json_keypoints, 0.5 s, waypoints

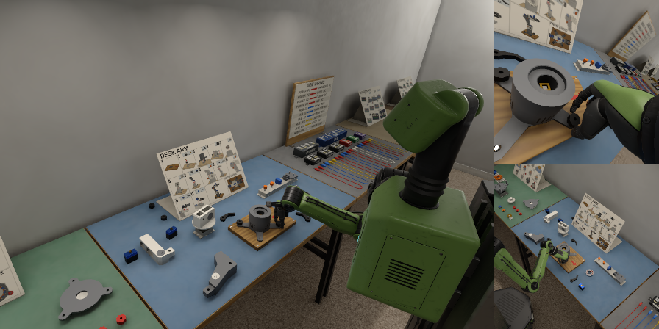R 424 -395 42, 0 0 -100, 44 -90 0, 14, tips 5 26 125, 26 65 126, 7 45 69, -10 43 61. Base. Camera 156 584 826, 36 -81 -46, -90 -43 6
{"arm": {"points": [423.9, -394.6, 162.3, 416.5, -379.6, 42.3, 431.5, -410.2, 42.4], "thumb": [5.5, 26.0, 124.9], "index": [25.8, 64.9, 125.7], "middle": [6.7, 45.2, 69.2], "ring": [-9.9, 42.7, 60.9]}, "base": [0.0, 0.0, 0.000]}

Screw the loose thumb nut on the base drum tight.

{"arm": {"points": [424.0, -394.5, 162.3, 419.7, -385.8, 42.3, 428.5, -403.8, 42.3], "thumb": [11.4, 43.1, 123.5], "index": [24.3, 47.3, 122.2], "middle": [6.7, 45.2, 68.3], "ring": [-9.8, 42.6, 60.2]}}
